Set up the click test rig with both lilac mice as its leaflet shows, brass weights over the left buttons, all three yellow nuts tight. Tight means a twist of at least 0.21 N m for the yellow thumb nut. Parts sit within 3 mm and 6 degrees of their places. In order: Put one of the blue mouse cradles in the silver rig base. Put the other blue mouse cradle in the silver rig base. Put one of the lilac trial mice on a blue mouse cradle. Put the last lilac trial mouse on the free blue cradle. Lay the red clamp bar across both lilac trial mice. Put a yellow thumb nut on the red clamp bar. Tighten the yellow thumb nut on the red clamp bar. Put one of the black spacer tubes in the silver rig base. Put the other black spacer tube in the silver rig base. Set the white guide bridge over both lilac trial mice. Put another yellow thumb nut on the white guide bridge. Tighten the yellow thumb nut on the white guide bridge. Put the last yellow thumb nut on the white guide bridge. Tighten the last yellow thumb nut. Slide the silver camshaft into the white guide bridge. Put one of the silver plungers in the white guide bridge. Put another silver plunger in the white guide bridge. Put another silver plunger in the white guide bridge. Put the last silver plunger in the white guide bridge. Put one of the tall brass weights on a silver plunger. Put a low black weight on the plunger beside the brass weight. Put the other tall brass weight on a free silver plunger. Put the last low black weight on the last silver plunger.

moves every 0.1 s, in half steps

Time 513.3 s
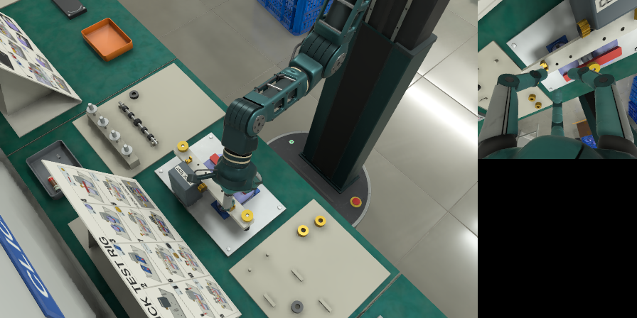C560 R500734361503600508533492594039t500473652i525514652m476514652e550680421

R441502589496520501500
R441504589496522501500
R440502587497522503500
R441502589497522503500
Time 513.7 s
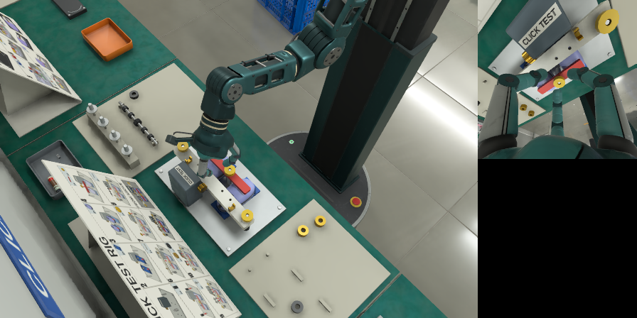C560 R488735381503600504547496588039t500473652i524514652m476514652e550681429

R441502589498522504500
R441502589498520504500
R440502587498520504500
R445500578498516501500
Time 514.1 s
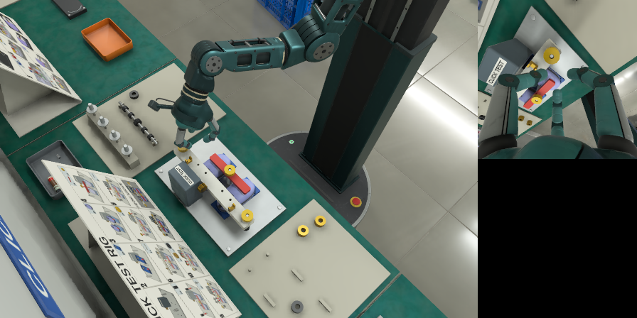C560 R475735400501600501561499579039t500473652i524514652m476514652e548681434

R455500567498512501500
R467502551500508503500
R477502535501506502500
R487500516
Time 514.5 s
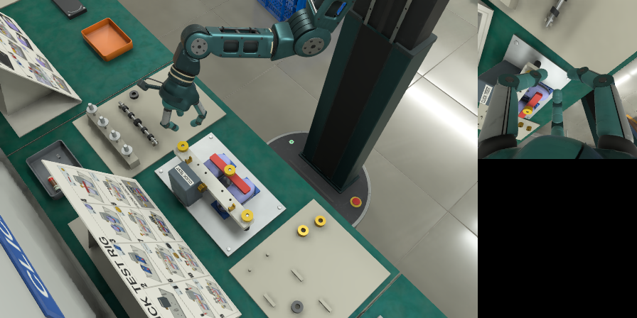C560 R467735412500600500566500575039t500473652i524514652m476514652e543680437

R497500505
hold
hold
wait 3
R500498497
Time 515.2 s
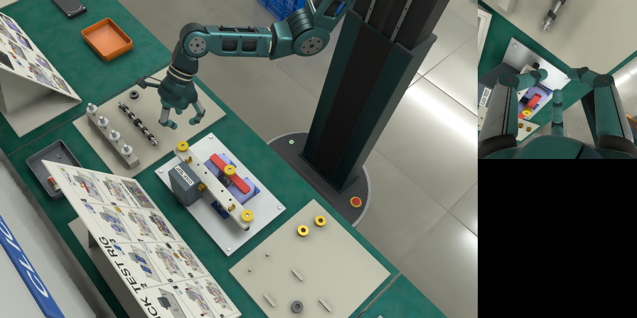C560 R466735413500600500567500575039t500473652i524514652m476514652e543680437

hold
hold
hold
B503500500
B514500500
